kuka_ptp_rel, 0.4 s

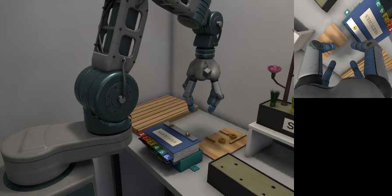R joints 20 -22 13 108 0 59 -87, 573 -37 165, 0 0 -100, 0 100 0, 68, tips 0 -40 157, 44 0 158, 0 47 158, -47 0 158. Torso joints 586. Base. Camera 5 -503 471, 55 75 -37, 80 -60 -2

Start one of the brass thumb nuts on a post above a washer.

PTP_REL {A1 0.77, A2 3.10, A3 7.74, A4 -11.03, A5 0.00, A6 3.29, A7 -3.86}
GRIP(36.3)
SET_thumb({thumb_x 0.0, thumb_y 8.0, thumb_z 0.1})
SET_index({index_x -13.0, index_y 0.0, index_z 0.1})
SET_middle({middle_x 0.0, middle_y -15.4, middle_z 0.1})
SET_ring({ring_x 15.8, ring_y 0.0, ring_z 0.1})
